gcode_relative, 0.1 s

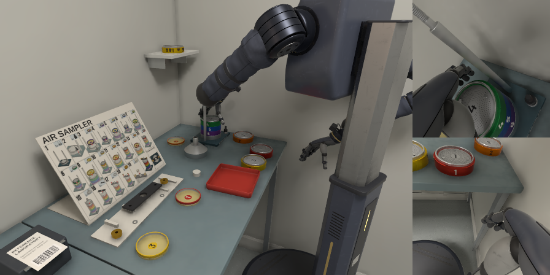R 150 -201 -13, -7 37 -93, 100 -3 -8, 96, tips 15 -12 123, 21 106 124, 4 106 125, -13 107 122, -28 104 102. L 618 -6 98, -4 1 -100, -100 5 4, 96, tips 14 31 112, 21 -128 109, 4 -127 112, -13 -124 110, -28 -117 92. Camera -404 827 572, 73 -56 -40, -61 -79 -1

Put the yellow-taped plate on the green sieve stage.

T2 G91 G1 X0.5 Y-0.1 Z10.1
T2 M100 (index) 0.0 1.9 1.4
